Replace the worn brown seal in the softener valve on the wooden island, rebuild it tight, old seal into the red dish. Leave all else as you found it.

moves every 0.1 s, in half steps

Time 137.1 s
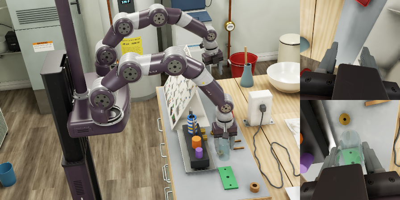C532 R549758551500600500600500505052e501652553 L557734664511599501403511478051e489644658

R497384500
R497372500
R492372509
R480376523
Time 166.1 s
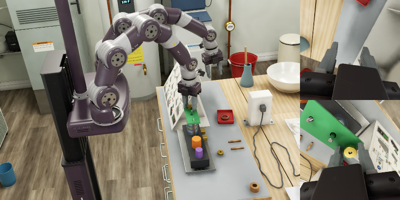C532 R519738600500600499415500553035e478628580 L557734664511599501403511478051e489645658

R497498500500410500500
R497498500500390500500
R499498498500386500500
R499498498500386500500
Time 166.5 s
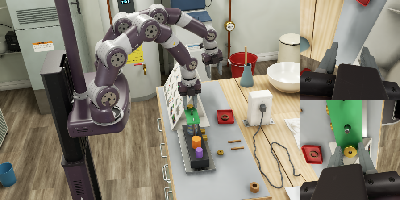C532 R519738600500600499403500477035e478628580 L557734664511599501403511478051e489645658

R499498498500386500500
R497498500500386500500
R497498500500386500500
R498498497500386500500
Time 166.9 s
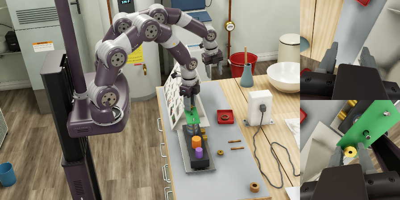C532 R519738600500600500451500413035e478628580 L557734664511599501403511478051e489645658

R498500497500386500500
R499500498500386500500
R497498500500386500500
R497498500500386500500
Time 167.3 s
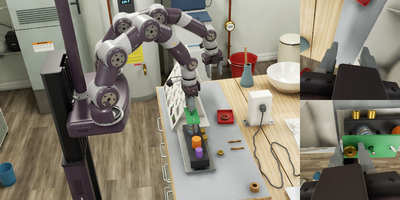C532 R519738600500600500531500405035e478628580 L557734664511599501403511478051e489645658

R497498500500386497500
R499498498500386497500
R498498497500386500500
R498500497498386501500
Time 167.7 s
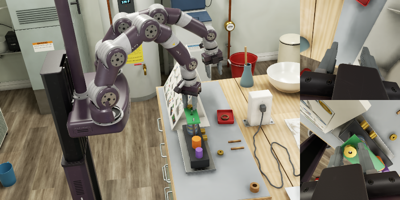C532 R519738600500600500591500460035e478628580 L557734664511599501403511478051e489645658

R499500498499386498500
R497498500499388498500
R497498500499386498500
R497498500500386500500
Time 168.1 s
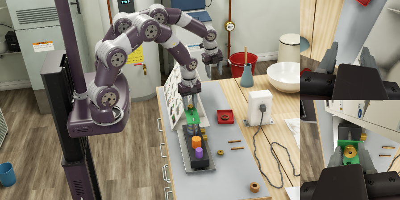C532 R519738600500600500591500540035e477628580 L557734664511599501403511478051e489645658

R499498498500386500500
R499498498500388500500
R499498498500388497500
R499498498500386497500
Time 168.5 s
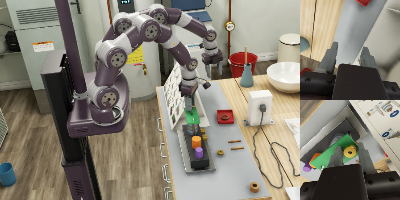C532 R519738600500600500532500595035e478628580 L557734664511599501403511478051e489645658

R496498498500392500500
R496498498500430500500
R499498498500470500488
R499498498500496500500
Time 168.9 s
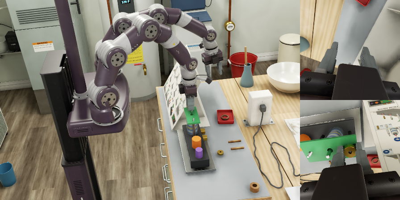C532 R519738600500600500490500599026e477628580 L557734664511599501403511478051e489645658

R497500500500512500500
R497500500500552500500
R497500500500592500495
R497500500500610500500
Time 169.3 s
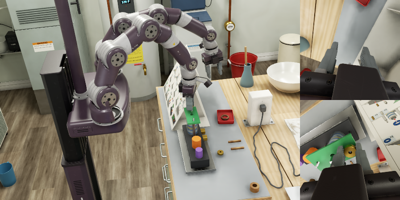C532 R519738600500600500535500594025e477628580 L557734664511599501403511478051e489645658

R497500500500614500500
R497500500501616502500
R497500500503614500500
R497500500500614500500
